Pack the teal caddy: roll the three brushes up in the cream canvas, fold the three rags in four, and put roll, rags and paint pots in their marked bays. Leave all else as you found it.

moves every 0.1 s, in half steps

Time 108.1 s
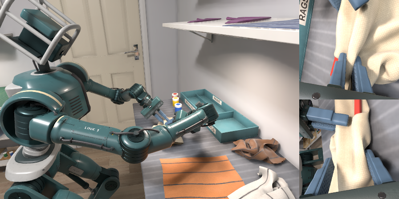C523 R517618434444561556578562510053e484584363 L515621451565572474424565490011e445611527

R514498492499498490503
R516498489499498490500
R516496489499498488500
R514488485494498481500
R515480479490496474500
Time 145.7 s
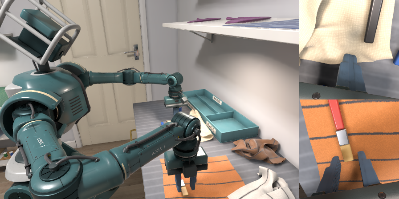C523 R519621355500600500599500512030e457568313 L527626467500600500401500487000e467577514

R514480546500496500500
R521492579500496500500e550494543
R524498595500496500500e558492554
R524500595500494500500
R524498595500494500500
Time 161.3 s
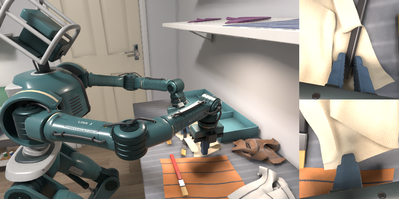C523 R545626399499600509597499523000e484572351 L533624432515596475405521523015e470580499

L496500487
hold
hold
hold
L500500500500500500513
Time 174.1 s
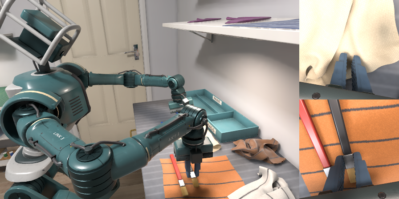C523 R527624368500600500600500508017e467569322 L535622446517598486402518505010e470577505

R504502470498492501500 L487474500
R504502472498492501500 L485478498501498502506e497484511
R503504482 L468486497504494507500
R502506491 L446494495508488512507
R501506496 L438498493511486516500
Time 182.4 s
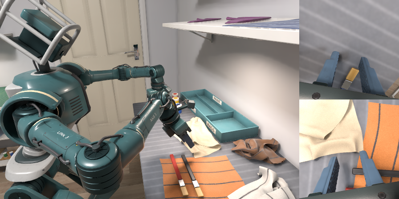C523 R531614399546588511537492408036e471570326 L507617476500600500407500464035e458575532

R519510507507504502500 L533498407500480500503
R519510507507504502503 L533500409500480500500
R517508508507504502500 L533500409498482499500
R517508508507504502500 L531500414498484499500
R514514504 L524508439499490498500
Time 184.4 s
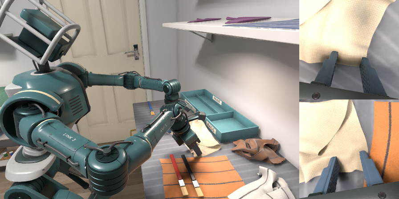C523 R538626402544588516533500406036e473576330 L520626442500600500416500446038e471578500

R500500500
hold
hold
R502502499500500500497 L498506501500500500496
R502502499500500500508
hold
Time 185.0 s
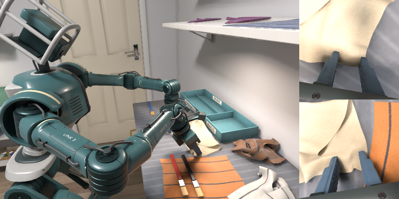C523 R538626402544588516533500406033e473576330 L520626442500600500415500447034e471578500

L501506502
R500502500500500500495 L501506502500500500494
hold
hold
hold
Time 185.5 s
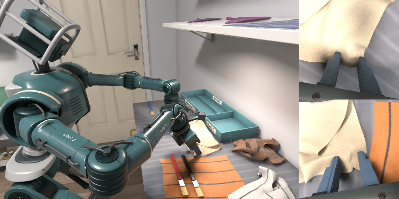C523 R538626402544588516533500406029e473576330 L520626442500600500415500447029e471578500

R501502502500500500495 L501506502500500500495
hold
hold
hold
R500502500501500502494 L501506502501500502494
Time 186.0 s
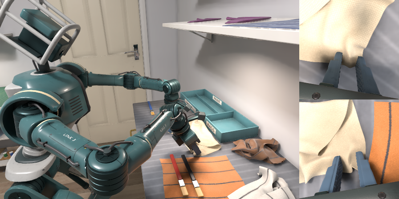C523 R538626402544588515533500406020e473576330 L520626442500600500415500447020e471578500

hold
R500502500500500500500
hold
hold
R502502499500500500496 L501506502502500499495
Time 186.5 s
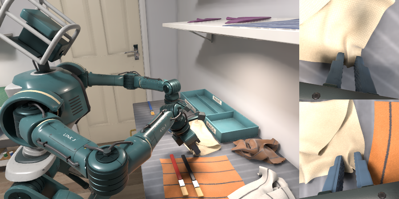C523 R538626402544588516533500406018e473576330 L520626442500600500415500447019e471578500

hold
L500506500500500500500
R501502502
R501502502500500500495 L500506500500500500496
hold
hold
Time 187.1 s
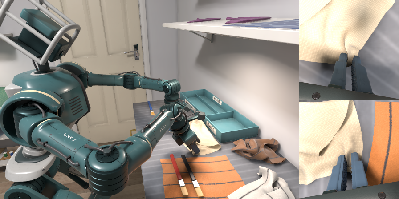C523 R538626402545588515533500406010e473576330 L520626442500600500415500447010e471578500

R500502500501500502495 L501506502500500500495
R500502500501500502495 L501506502500500500495
hold
hold
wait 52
R495478506499502498500 L498480509503504497500
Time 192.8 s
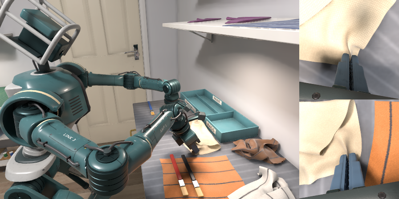C523 R538625402544588515533500406003e473576330 L519625442500600500415500447003e471578500

R489452512501504496500 L498452513506510492500e501466518
R486436515503504495500 L496436514505512490500
R487436514501504496500 L496436516505512488500
R487436519502506493500 L498436521508512483500
R484434524503506491500e506472507 L500434529510512476500
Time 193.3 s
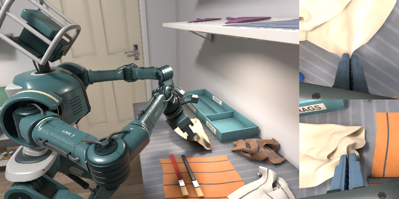C523 R534608406550585515529500404003e474571331 L519608447514599506411515457003e471569506

R485432525503506489500e510466514 L501432531511512474500
R485432525501508489500 L501432533511514474500
R485434525503508491500 L501432533511514474500
R485432525503506489500 L501430531511512474500
R484434524503506489500 L498432530511512474500
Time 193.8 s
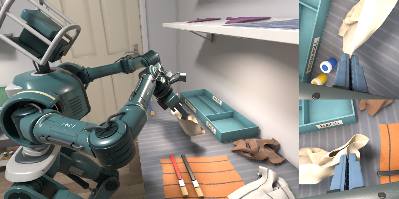C523 R530589413560579513522500403003e477563335 L519589456540591512414542471003e467560516

R485432525503506489500 L501432531509512474500
R490434522503506489500 L504432526507512475500
R494434516502506487500 L504434520508510477500e484468524
R496436514502506487500 L505436517508508477500e483466522
R496436514502504487500 L505436517505508475500
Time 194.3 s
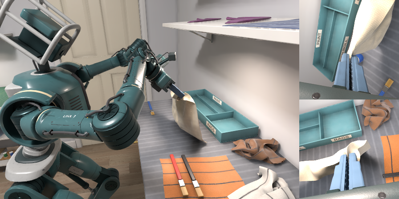C523 R528571419569571512517500401003e479555341 L520571462561578513424563483003e463551523

R496436514502504487500 L503436518505510475500
R496436514502504487500 L503434518505510475500
R496434514502504487500e499462519 L503432518505508475500
R496438514500504487500 L503438516503508476500
R496464507500504492500 L501464510502506485500
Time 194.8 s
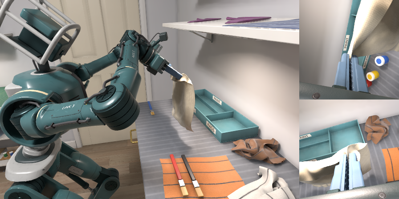C523 R526554422578562510513499401003e479546346 L521554467578562510439579492003e457546530

L501490504
R502500499
hold
L500500500
hold
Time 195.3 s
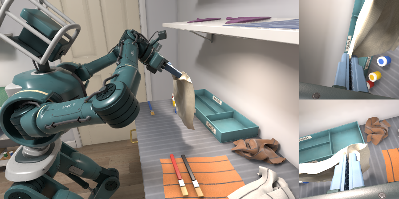C523 R527553422578562510512499401003e479545346 L521553467578561510439579492003e457545530

hold
hold
hold
hold
hold
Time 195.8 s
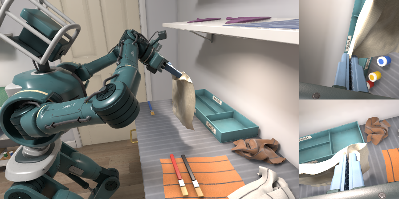C523 R527554422578562510513499401003e479545346 L521553467578561510439579492003e457545530

hold
hold
hold
hold
hold
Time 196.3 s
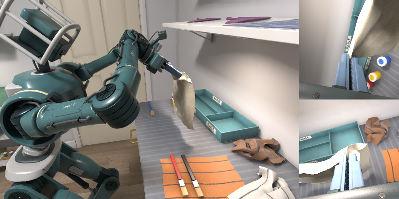C523 R527554422578562510513499401003e479545346 L521554467578561510439579492003e457545530

hold
hold
hold
hold
hold
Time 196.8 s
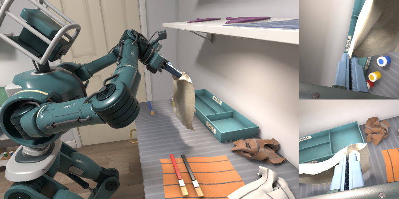C523 R527554422578562510513499401003e479545346 L521554467578561510439579492003e457545530

hold
hold
hold
hold
hold
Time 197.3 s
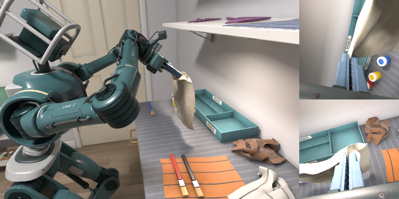C523 R527554422578562510513499401003e479545346 L521554467578561510439579492003e457545530

hold
R526502503502500491500 L526500505502500491500
R554502507503500480500 L553502509503500480500
R565504508504500478500 L564504510504500478500
R561502509504500478500 L559502510504500478500
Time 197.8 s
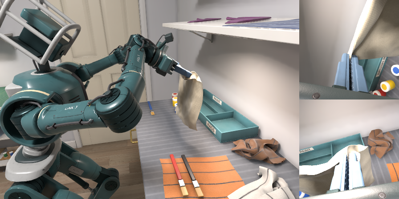C523 R538554424585551511512500401003e480548347 L532554469586551511450586494003e458548530

R559500508503500476500 L559502510503500476500
R561502507503500476500e502516501 L559504510503500476500e504516501
R561502507503500476500e503514503 L559502510503500476500e504512499
R554504507502500479500 L555502509502500479500
R533520505502500491500 L533520505502500491500
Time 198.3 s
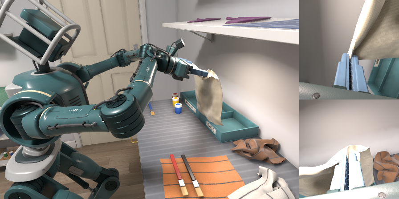C523 R553555426594533512513499401003e482553348 L547555471594532513468595496003e459553530

R509534502501500502500 L506536500499500502500
R496540499500500506500 L496540499498500507500
R491544498499500511500 L492542500498500509500
R478546496498500515500 L478546496498500515500
R463546494497500520500 L463546494498500521500
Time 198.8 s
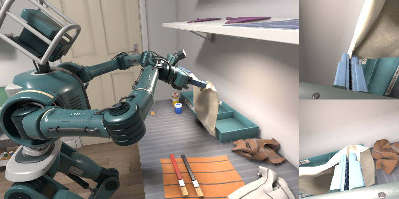C523 R550567425590542511513500401003e482557347 L544567470590542512458591494003e459557530

R457544494496500522500e497500488 L455544495498500521500
R455546495497500524500e497500490 L455546495496500522500
R455546495496500522500e497506488 L457548494495500526500
R455548495497500520500e497512490 L456548492496500528500
R457546494497500520500e498512492 L457546494498500528500
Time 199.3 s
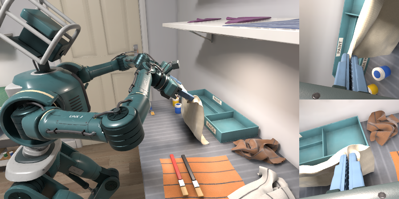C523 R537580424580559510513500401003e481559345 L532580469578562510438578492003e459559532

R457546494497500520500e498510492 L457546494497500526500
R455546495497500518500e498510492 L457548494495500526500
R454548493497500518500e498514492 L454548493496500528500
R455548495497500520500e499514496 L454546493496500528500
R457546494497500520500e498512494 L454546493496500528500
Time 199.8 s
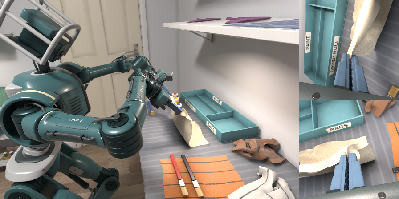C523 R526591422570571509513500401003e481562343 L520591467562578508422562490003e458562533

R455546495497500518500 L455548495498500528500
R457546494497502518500 L455546495497500526500
R458542494497500520500 L458540494497500526500
R463536494497500520500 L463536496497500524500
R465534496499500517500 L465536496497500524500
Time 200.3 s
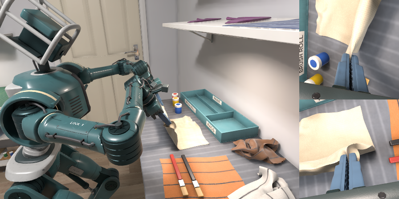C523 R514603420556582507513500401003e480567342 L509603466541591505409541488003e458566533

R463534496499500517500 L463536496497500524500
R463534496497500520500 L463534494496500522500
R463534496497500520500 L463534494496500522500e499512498
R463536496497500518500 L463534496497500524500e499512498
R463534494497500518500 L463534496499500523500e499514502
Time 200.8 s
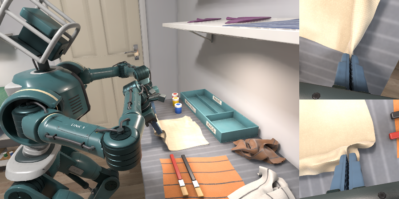C523 R503614419540591505513500401003e480570341 L497614465517598502402517487003e458571533

R465534494497500520500 L463534494498500521500
R467532495497500518500e499508496 L467530493498500521500
R474526497498500513500 L475524495498500515500
R481520499498500509500 L483522499498500509500
R485518498500500506500 L487520500497500505500
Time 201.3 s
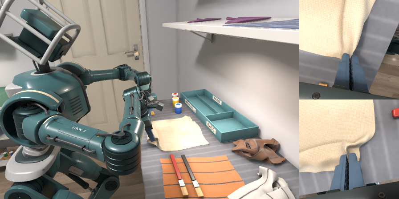C523 R496621418529596503513500401003e480573341 L490620464504600501401504487003e458575532

R485518498500500506500 L487518500499500504500
R485518498500500506500 L487518498499500504500
R487516498500500506500 L489516497499500504500
R493510498 L494510500
hold
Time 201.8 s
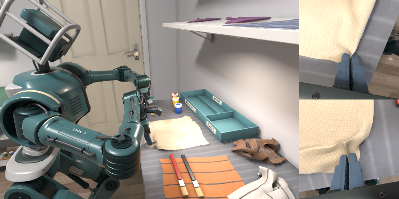C523 R493625418524597503513500401003e479576341 L488624463501600500401501487003e457577533

L498506501
hold
R500500500
R494502495 L499506502
R491504490499500502500 L497508503
R490504486499500504500 L497508503
R490504486500500506505 L497508503501500502506
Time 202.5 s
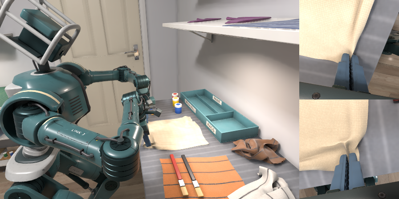C523 R491625416522597503513500401003e478576339 L487625463500600500401500487003e457577533

R495502489 L496508501
R500500492498500501508 L496506499500500500506
R500500494 L494502500
R502502493500500500507 L494500500500500500507
R502502493 L494500500
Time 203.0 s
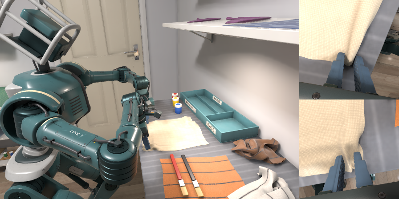C523 R491626413520598502513500401020e477576337 L486626464500600500401500487020e456578534

R500500494500500500505 L496502499500500500505
R500500494 L496502499
R502500493500500500506 L496500499500500500505
R503500495 L494500500
R501500496500500500505 L496502499500500500506
